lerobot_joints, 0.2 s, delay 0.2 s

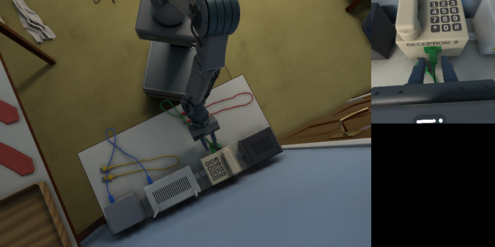R joints -39 45 -21 122 -29 -39 -154, 581 248 904, 61 44 -66, 59 -81 1, 30. Torso joints 573. Camera 629 156 1938, -12 -2 -99, -15 99 0
{"j1.pos": -38.9, "j2.pos": 44.5, "j3.pos": -20.6, "j4.pos": 122.3, "j5.pos": -29.4, "j6.pos": -39.3, "j7.pos": -154.0, "grip.pos": 27, "t1.pos": 573.0}

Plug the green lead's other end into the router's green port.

{"j1.pos": -37.1, "j2.pos": 40.1, "j3.pos": -22.3, "j4.pos": 130.1, "j5.pos": -32.7, "j6.pos": -48.9, "j7.pos": -157.5, "grip.pos": 27, "t1.pos": 573.1}
